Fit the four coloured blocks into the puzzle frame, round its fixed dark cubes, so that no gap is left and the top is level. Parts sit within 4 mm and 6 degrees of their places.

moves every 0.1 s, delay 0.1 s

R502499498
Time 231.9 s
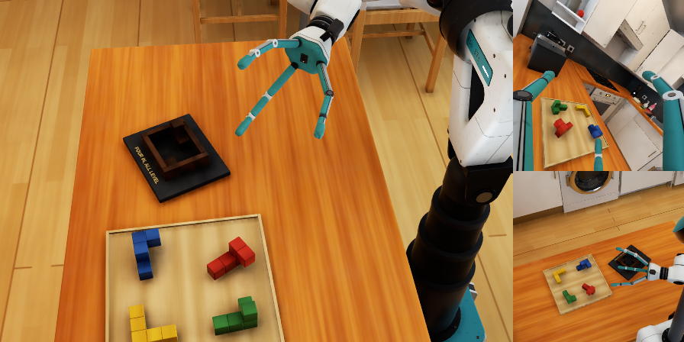C548 R503693457453507412412492546175t500404700i583548700m417548700e555723600

B500499504
B499498513
B499496526
R501499499 B498494539
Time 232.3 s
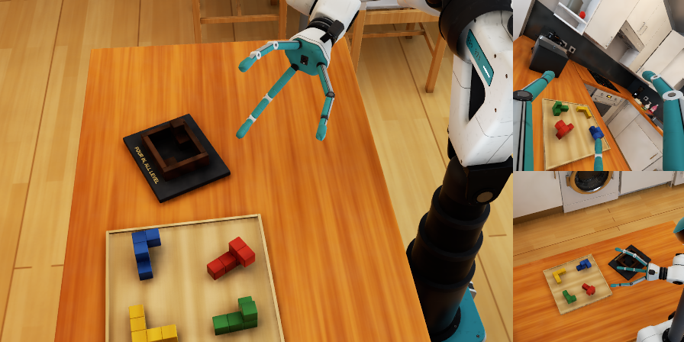C548 R504693454456507410410492543175t500404700i583548700m417548700e550723598

B498492551
B497490561
B497489569
B497488575
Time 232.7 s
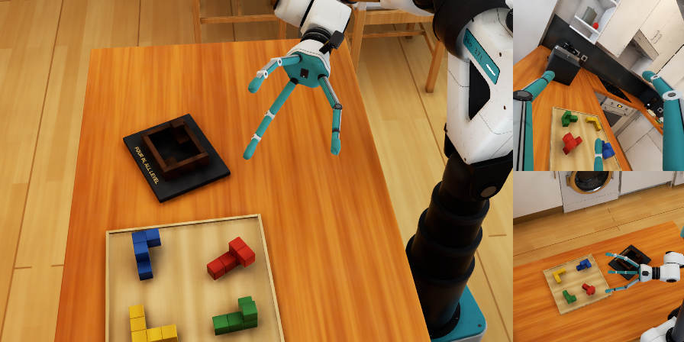C548 R509693440472507404404492528175t500404700i583548700m417548700e532723591

B497487579
B497487580
B497487579
B497488575
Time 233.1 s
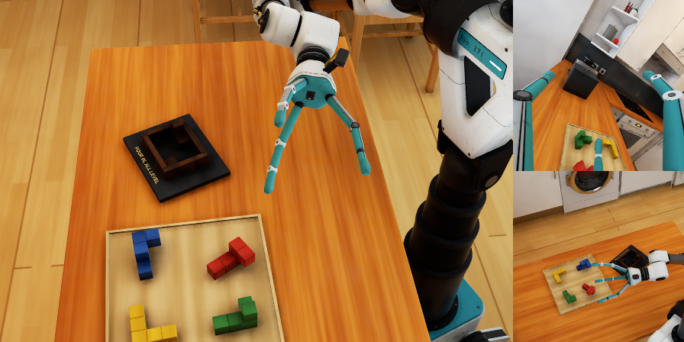C548 R520693424494507400400492505175t500404700i583548700m417548700e508723576

B497489569
B497490561
B498492552
B498494540
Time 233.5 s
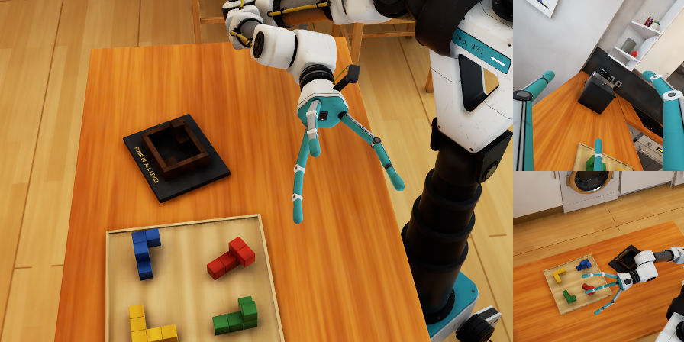C548 R531693413512507401401492487175t500404700i583548700m417548700e492723560

B499496527
B499498514
hold
hold
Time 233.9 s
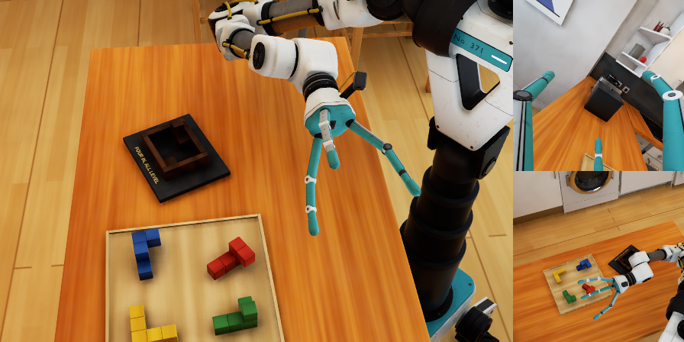C548 R535693411517507402402492482175t500404700i583548700m417548700e488723555

hold
hold
R496504496503500504500t500501500i499500500m501500500
R489510492507500508500t500507500i494497500m506497500
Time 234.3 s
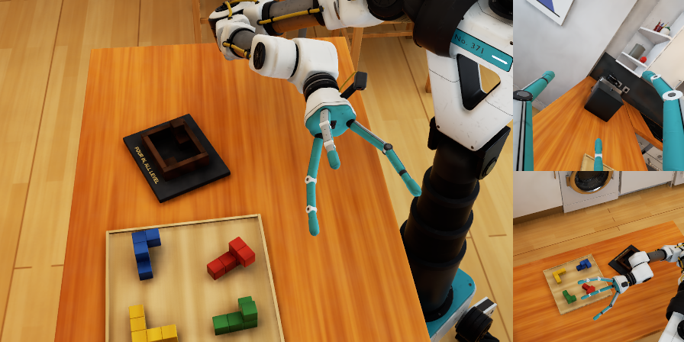C548 R535693411517507402402491482175t500404700i583548700m417548700e488723555

R477519486512500514500t500512500i490494500m510494500
R467527481517499519500t500511500i490494500m510494500
R456535477521498525500t500511500i491494500m509494500
R449540474524496528500t500511500i491494500m509495500
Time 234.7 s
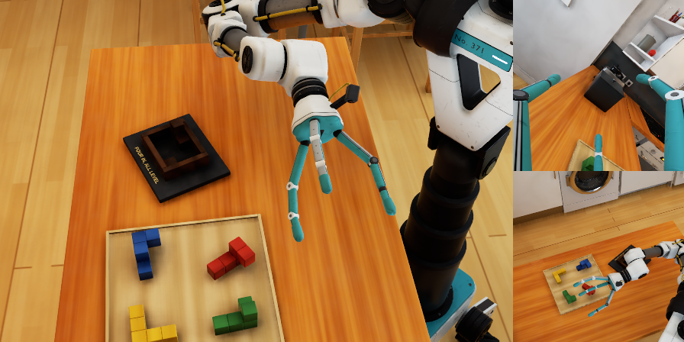C548 R526702406515524404405477479151t500418700i571541700m429541700e483716551

R447543474526493527500t500511500i491495500m509495500
R450543476528492524500t500511500i490495500m510495500
R456540480530492519500t500511500i490495500m510495500
R463535483531493515500t500504500i495497500m505497500
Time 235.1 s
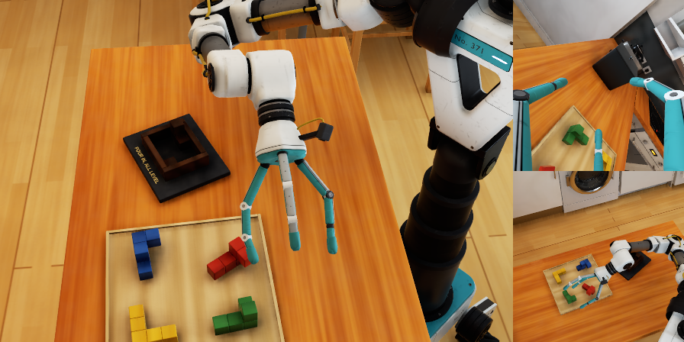C548 R509717399511553416415461464123t500433700i559534700m441534700e477711538

R470529485531495510500t500518500i478487500m522487500
R476525486531496507500t500502500i498499500m502498500
R481520488532497506500t500513499i484491499m515491499
R484516489532498505500t500492499i510505499m491505499
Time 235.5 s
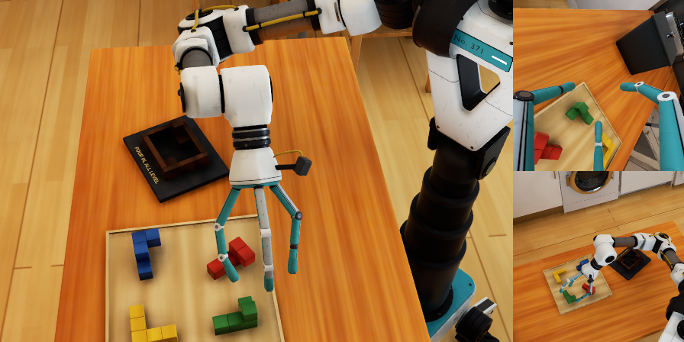C548 R500728396510578438421468448100t500442700i548528700m452528700e474706520

R488512490532498505500t500495500
R491510490531498505500m490506500
R495507491531497506500
R497505492530497506500
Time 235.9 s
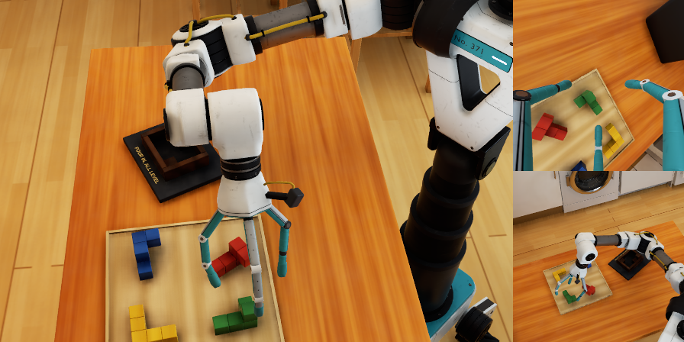C548 R496733395507594467424484438113t500437700i555531699m446531699e474697499

R499504494528497506500e513467444
R501505495524497506500e513468454
R502508497518498505500e510474468
R502510498512498504500e507482480
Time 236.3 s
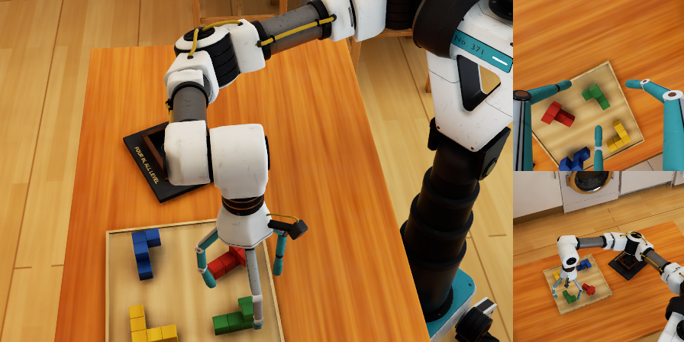C548 R495736395502600494426497432113t500437700i555531699m446531700e478687483

R501509499
hold
hold
R502500500501500500500
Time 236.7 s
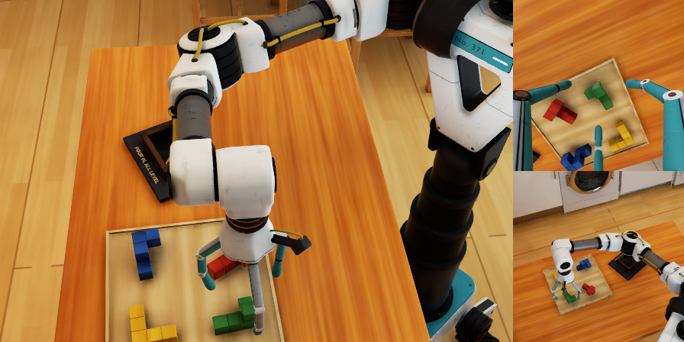C548 R495738395500600500427500432113t500437700i555531699m446531700e479685481

R502499500
hold
hold
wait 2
R502498500
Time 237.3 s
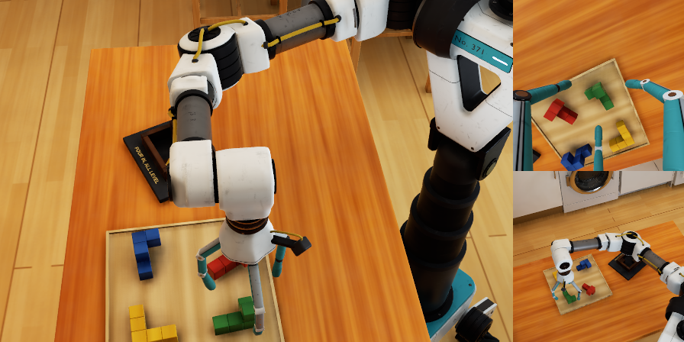C548 R495738395500600500427500432113t500437700i555531699m446531700e479685480

R503498500
hold
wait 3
Rt500524500i479489500m521488500
Ri480489500
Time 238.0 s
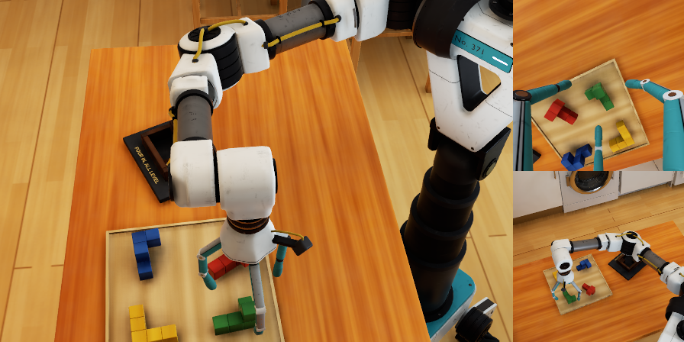C548 R495738395500600500427500432112t500438700i555531699m446531700e479685480

Rt500523500i481489501m520489500
Rt500517500i484491501m516491500
Ri486492500
hold
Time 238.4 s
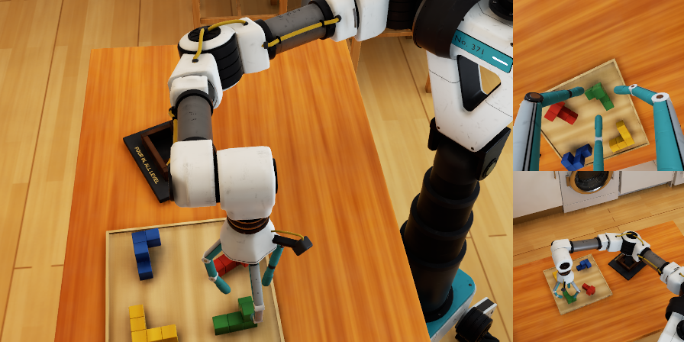C548 R495738395500600500427500432051t500469700i529517700m472516700e479685480

Ri495497499
hold
hold
R502510499
R502521498
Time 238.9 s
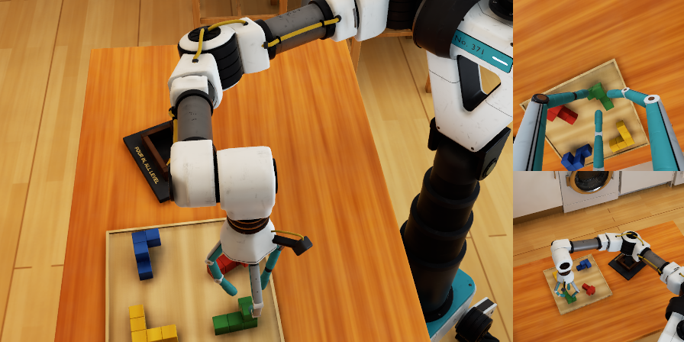C548 R495738395500600500427500432039t500473700i521512699m477514700e479685480

R502528498500500501500
R502527499
R501521500
R501516500
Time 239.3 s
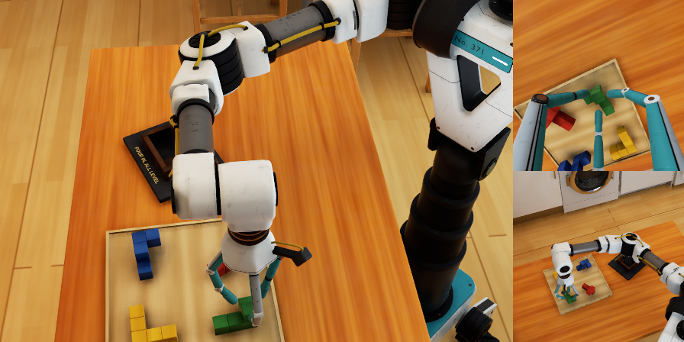C548 R495746394500600500427500432039t500473700i521512699m477514700e480689481

R501510500
hold
hold
hold
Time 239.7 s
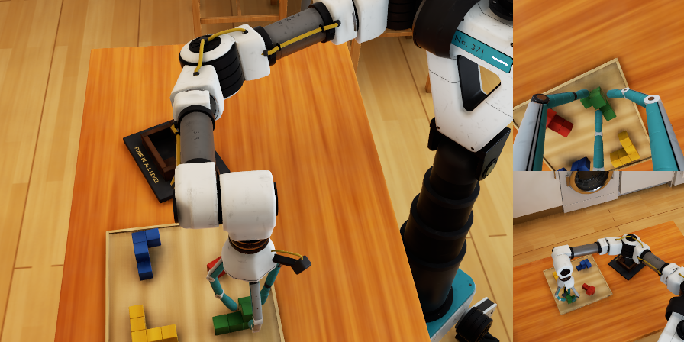C548 R495749394500600500427500432039t500473700i521512699m477514700e480690481

hold
Rt500511500i492495500m508495500
hold
hold
Rt500506499m504497499
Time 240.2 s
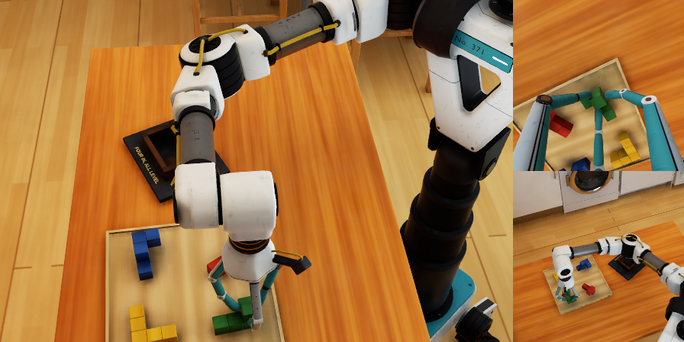C548 R495749394500600500427500432025t500481700i515509700m482511700e480690481

Rt500508498i497498500m506495498
Rt500511496i495498499m508493497
Rt500512496i493497499m510491496
Rt500512495i492496498m512489495
Rt500512495i491494497m514486494
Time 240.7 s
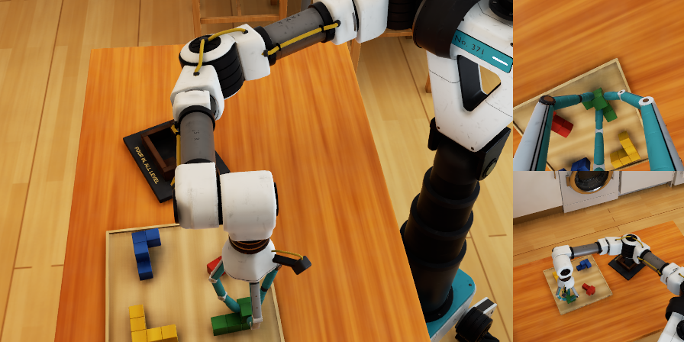C548 R495749394500600500427500432023t500484699i514509700m483512700e480690481

hold
hold
hold
R502489500
R502478501
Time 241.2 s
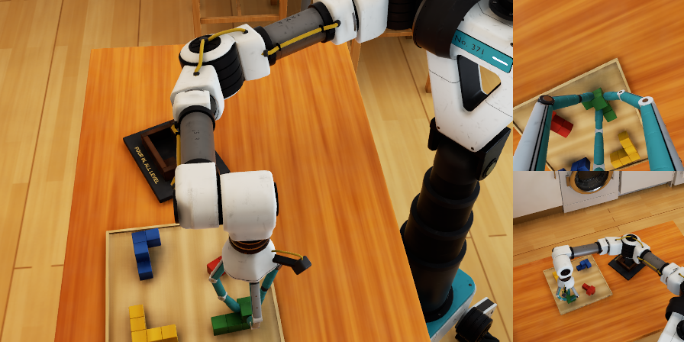C548 R495749394499600500427500432022t500484699i514509700m483511700e480690481

R501466503500501500500
R499460507500502500500e496478505
R496462513500504500500e493474512
R493467521500507500500e490477521
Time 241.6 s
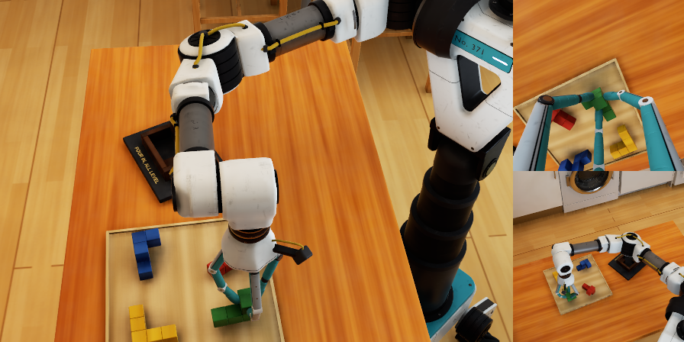C548 R495740395500600500426500432022t500484699i514509700m483511700e479684482

R487476536500512500500e485479537
R482483549500517500500e482482551
R476489562500523500500e480488566
R474494571500527500500
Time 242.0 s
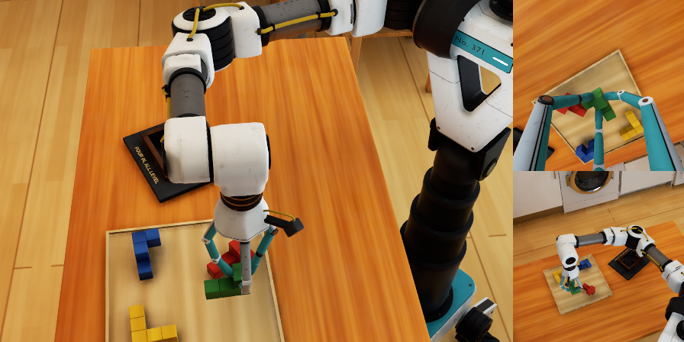C548 R491733406499600500418499442022t500484699i514509700m483511700e474678495

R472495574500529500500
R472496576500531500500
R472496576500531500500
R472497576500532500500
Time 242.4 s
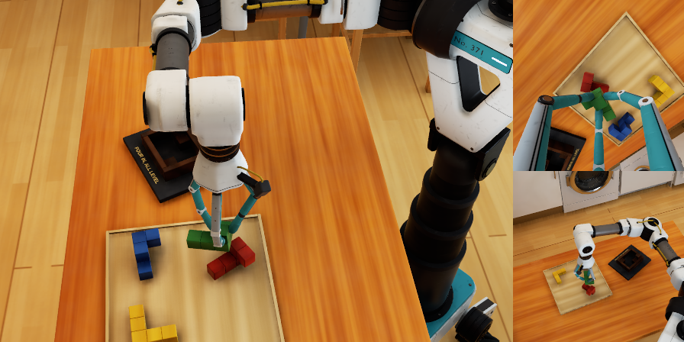C548 R481732428499600499405499469022t500484699i514509700m483511700e470678518

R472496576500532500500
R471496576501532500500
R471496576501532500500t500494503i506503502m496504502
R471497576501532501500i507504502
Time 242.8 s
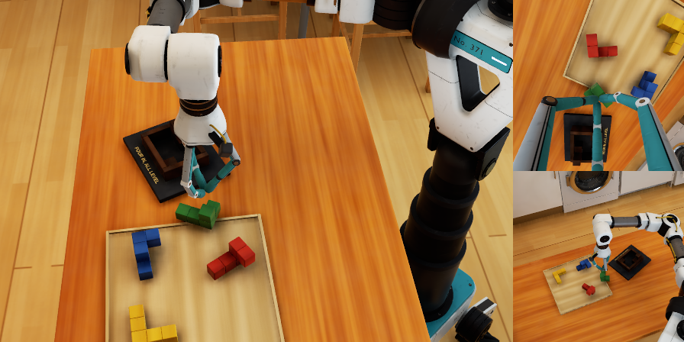C548 R472731451499600499400499503001t500494695i506504697m493501696e472679542

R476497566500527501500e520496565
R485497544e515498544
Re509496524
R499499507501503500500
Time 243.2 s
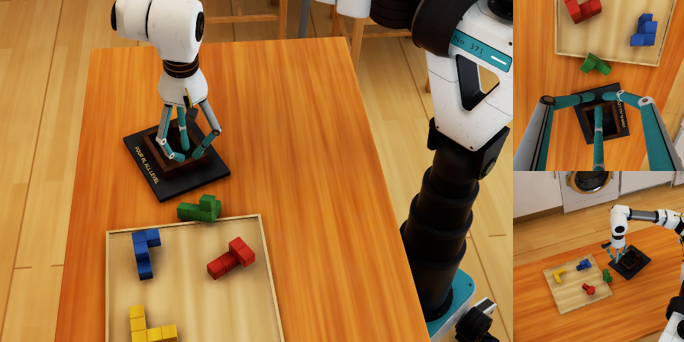C548 R465731470498600499404498529019t500485699i513508699m485509699e477678557

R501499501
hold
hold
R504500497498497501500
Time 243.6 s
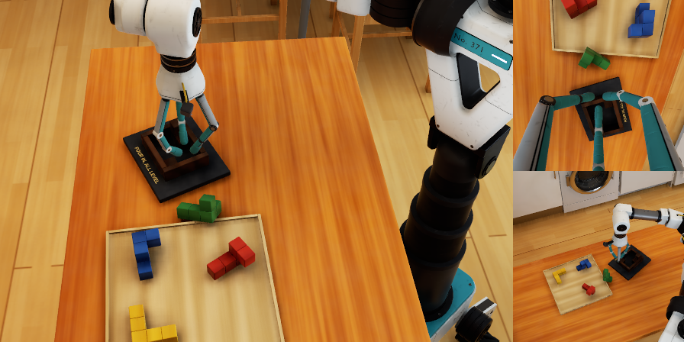C548 R465731471498600500405498530019t500485699i513508699m485509699e477677557

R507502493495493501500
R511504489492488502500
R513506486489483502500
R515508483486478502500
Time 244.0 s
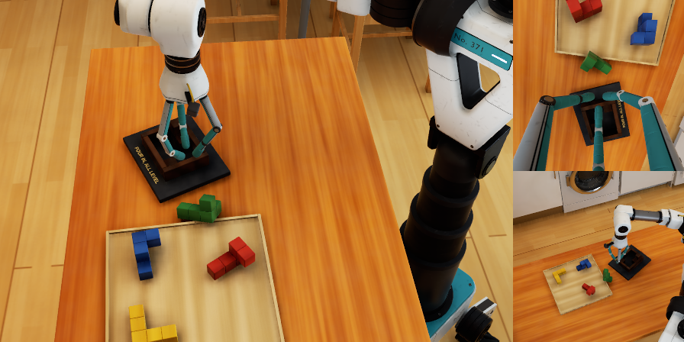C548 R467732468497600493402498521019t500485699i513508699m485509699e478678560

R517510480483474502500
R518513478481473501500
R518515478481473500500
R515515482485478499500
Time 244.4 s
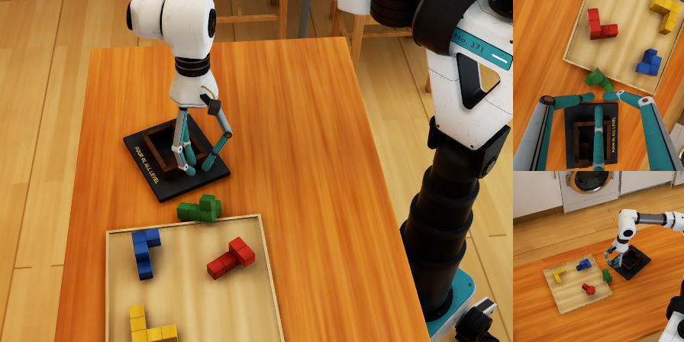C548 R471736461500597475400498494019t500485699i513508699m485509699e481680566

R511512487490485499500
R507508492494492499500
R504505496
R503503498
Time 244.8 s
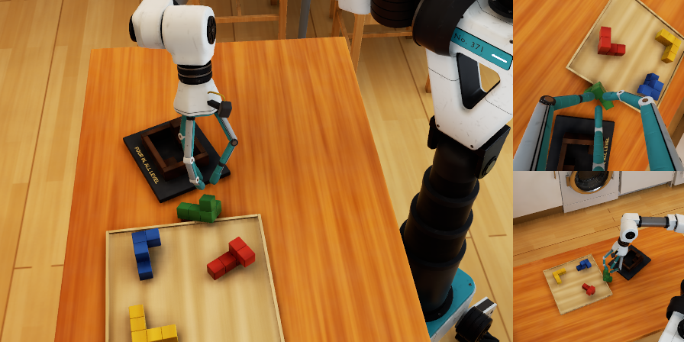C548 R474739457505594467402499481019t500485699i513508699m485509699e482681568

hold
hold
hold
Rt500493500i506503500m494503500
Rt500488500i508504500m492505500
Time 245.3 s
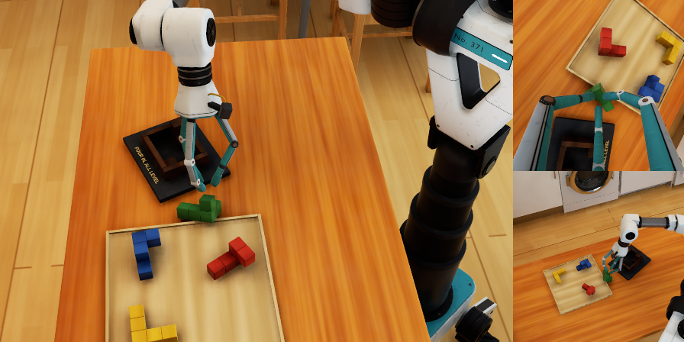C548 R474740457505594466402499481019t500485699i513508699m485509700e482682569

Rt500490500
Rm496502500
hold
hold
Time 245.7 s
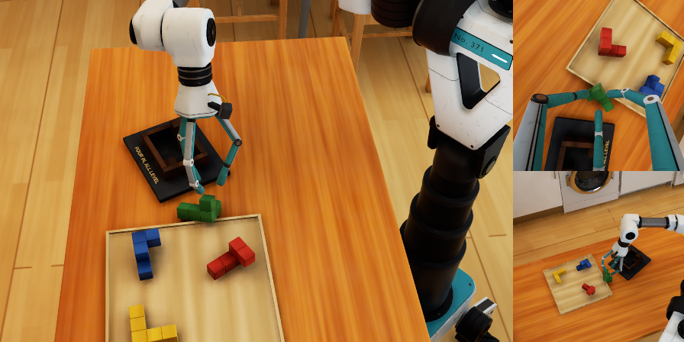C548 R474740457505594466402499481039t500474699i521512700m477513700e482682569

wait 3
R501506498499499500500
R501514496498499499500
R501520494
R502522493
R503518493
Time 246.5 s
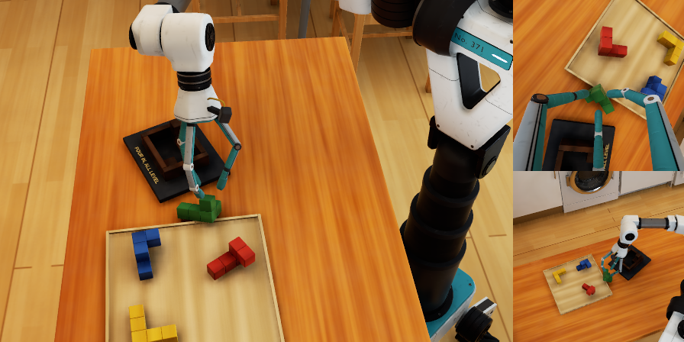C548 R474744456506593465402499480039t500474699i521512700m477513700e482683568

R503514494
R503508496
R502504498
hold
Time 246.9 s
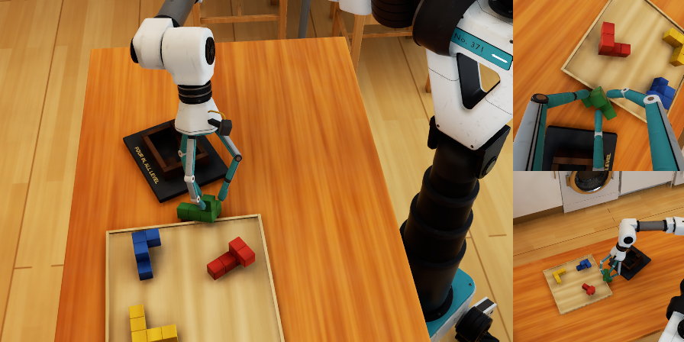C548 R475748454507593465402499480039t500474699i521512700m477513700e482684567

hold
hold
Rt500511500i494497500m508496500
hold
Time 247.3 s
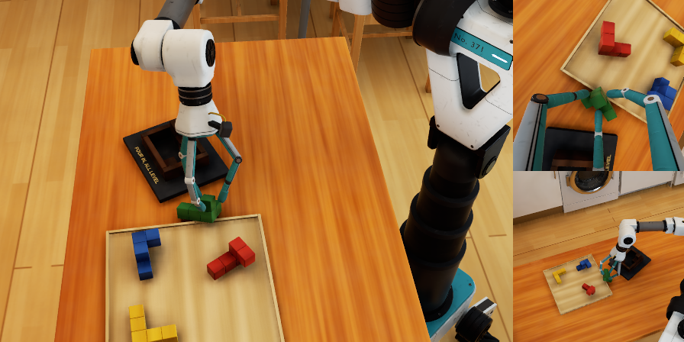C548 R475749454507593465402499480036t500476699i520511700m478513700e482684567

hold
Rt500505500m504497500
Rt500507499m506494498
Rt500508499i498498500m509492498
Rt500510497i497497499m511489496
Rt500510497i496497499m512487495
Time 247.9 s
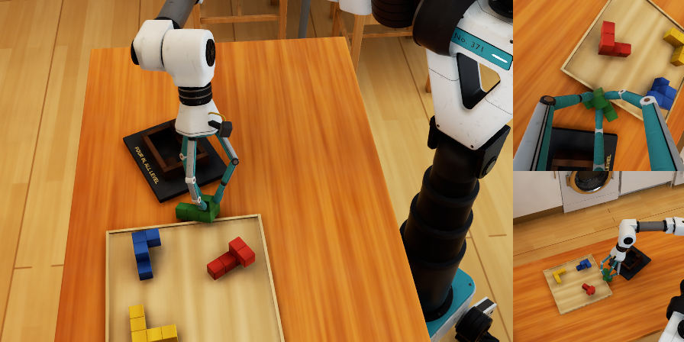C548 R475749454507593465402499480024t500484700i516509700m483511700e482684567

Rt500511496i496496498m514485494
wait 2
R501490500
R500481502500501500500
R499472505501503500500
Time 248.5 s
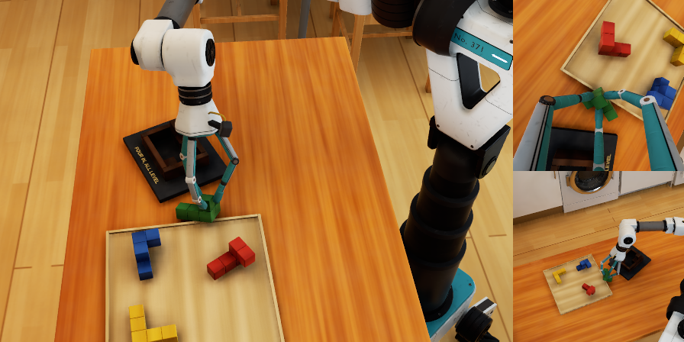C548 R474747454507593465402499480024t500483700i516509700m483511700e482684567

R497469511503506500500
R493469520506511501500
R488470528509517501500
R484475537512524500500
